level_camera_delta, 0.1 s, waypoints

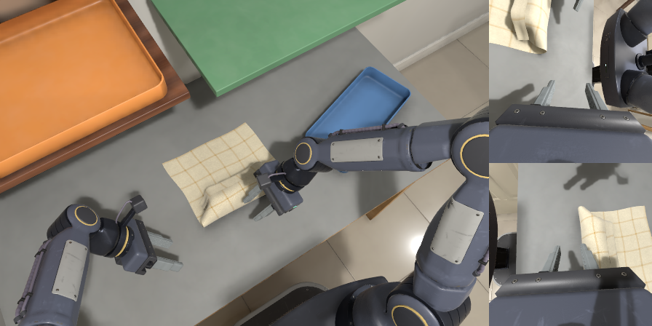R 18 841 266, -54 81 -23, -50 -8 86, 39. L -165 815 152, 63 78 -6, 45 -42 -79, 60. Base. Camera 916, -1 91 41, 100 1 0

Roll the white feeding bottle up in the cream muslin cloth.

R501517500498500499500 L500500500501500500500 B500500500
